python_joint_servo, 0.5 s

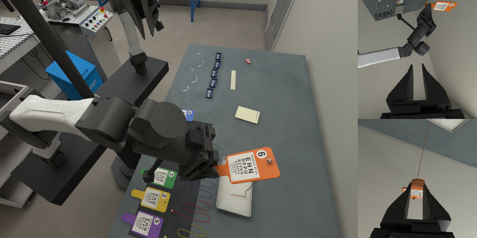R joints 11 38 42 40 81 -14, 647 -164 1113, 81 33 -49, -44 89 -12, 25. L joints 34 -2 67 36 70 -19, 392 17 1294, 56 -81 -18, 82 51 26, 19. Camera 660 -314 1517, -30 49 -81, 89 45 -6
right.servo_j([0.198, 0.658, 0.733, 0.700, 1.406, -0.237])
right.gripper.move(0.025)
left.servo_j([0.601, -0.038, 1.177, 0.627, 1.215, -0.337])
left.gripper.move(0.019)

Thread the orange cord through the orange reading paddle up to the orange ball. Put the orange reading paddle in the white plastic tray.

right.servo_j([0.146, 0.838, 0.662, 0.824, 1.259, -0.503])
right.gripper.move(0.015)
